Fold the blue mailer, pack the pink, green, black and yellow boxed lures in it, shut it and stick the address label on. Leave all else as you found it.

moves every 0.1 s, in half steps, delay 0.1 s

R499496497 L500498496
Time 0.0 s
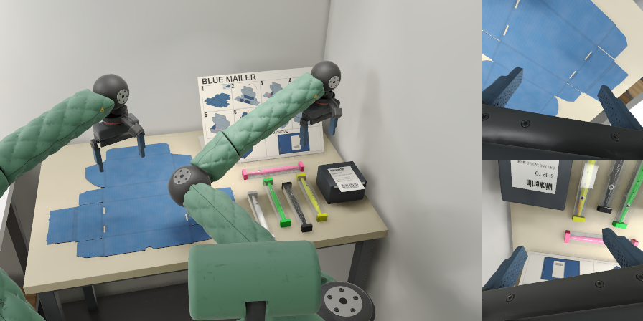C536 R563721577500600500418500443110e469718514 L421708527500600500418500443110e359669418

R501494498 L499494497
R501488496e498502499 L499488497e502502511
R500480496e498492499 L501480498e503494510
R500472496e496484499 L501474496e503486510
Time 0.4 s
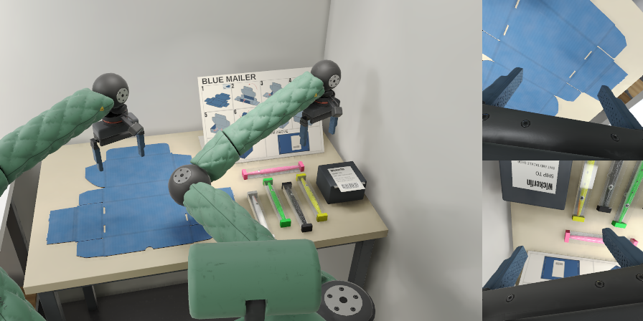C536 R563719577500600500418500443110e469716514 L421707527500600500418500443110e359667418

R500466496e498480499 L500468496e502482511
R501458498e498470499 L499458497e502474511
R501454498e498466499 L499452497e502470511
R501446498e500462500 L500446496e505464510
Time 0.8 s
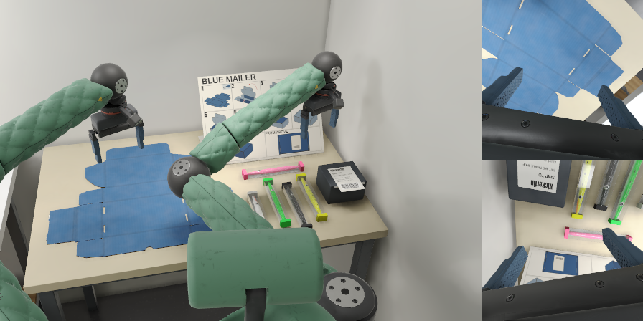C536 R563711577500600500418500443110e469708514 L421698527500600500418500443110e359659418

R500446496e500464500 L500448496e505466510
R500450496e498464499 L501450498e505468510
R499454497e498468499 L501456498e504472512
R499458497e498470499 L500460496e502474511
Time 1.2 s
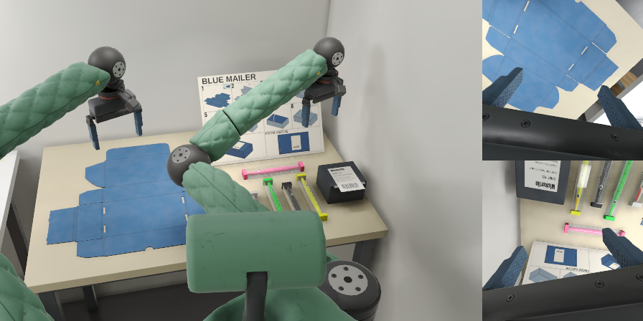C536 R563700577500600500418500443110e469699514 L421688527500600500418500443110e359650418

R499458497e498470499 L500460496e502474511
R499460497e498470499 L500460496e502472511
R501456496e498468499 L500458496e502470511
R501452496e498466499 L499454497e502468511
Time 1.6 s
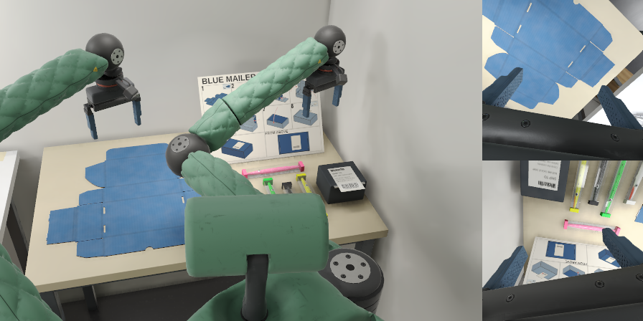C536 R563692577500600500418500443110e469690514 L421680527500600500418500443110e359641418

R501452496e498466499 L499452497e504468512
R499454497e498466499 L501454496e504468512
R499452497e498466499 L501454496e504468512
R500454496e498468499 L500456496e502470511
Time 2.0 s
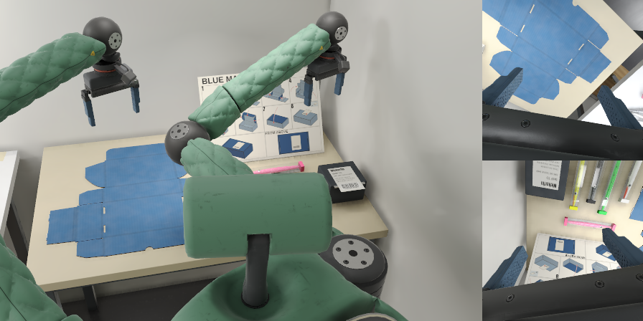C536 R563682577500600500418500443110e469681514 L421670527500600500418500443110e359632418

R500452496e498466499 L499454497e502468511
R500452496e498464499 L499452497e504466512
R501454496e498464499 L500454496e504468512
R501458496e498468499 L500458496e502472511
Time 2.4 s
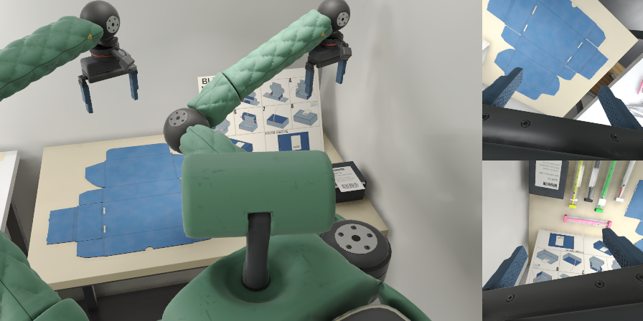C536 R563673577500600500418500443110e469671514 L421661527500600500418500443110e359622418

R499456497e498468499 L500456496e502470511
R499452497e498466499 L499454497e504466512
R500452496e498466499 L500454496e504468512
R500454496e498466499 L500454496e504470512
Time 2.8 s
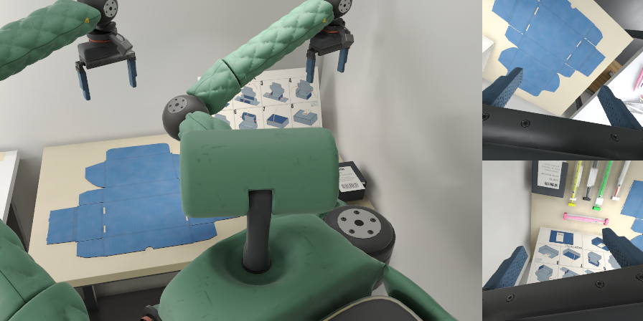C536 R563664577500600500418500443110e469662514 L421652527500600500418500443110e359613418

R499452497e498466499 L500454496e504470512
R501454496e498468499 L501456496e504472512
R501460496e498470499 L501460496e503474514
R500456496e498468499 L499458497e503472514
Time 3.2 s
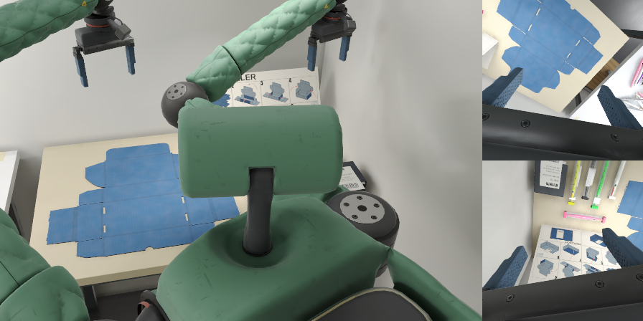C536 R563655577500600500418500443110e469653514 L421643527500600500418500443110e359604418

R499454497e498468499 L499456497e504470512
R500456496e498470499 L500456496e504470512
R500456496e498468499 L500456496e504470512
R500454496e498466499 L500456496e504472512
